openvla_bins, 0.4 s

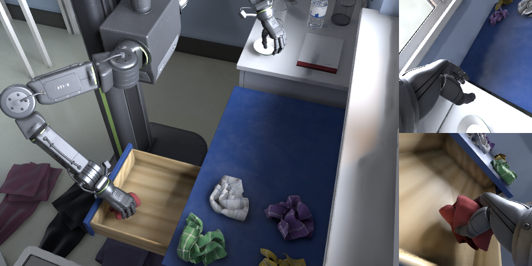R -242 256 1322, 3 64 77, 93 27 -26, 21, tips 14 17 105, 18 51 106, 3 49 106, -11 44 103, -23 44 92. L 257 -306 1427, 3 64 77, -66 -56 50, 31, tips 12 -17 104, 17 -61 106, 3 -61 105, -10 -62 102, -23 -64 92. Base. Camera 1217, -3 -64 -77

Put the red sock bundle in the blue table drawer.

128 128 129 128 128 127 19 128 128 128 128 128 128 128 128 128 128 128 128 128 128 128 128 128 128 128 128 128 100 128 128 128 128 128 128 128 128 128 128 128 128 128 128 128 128 128 128
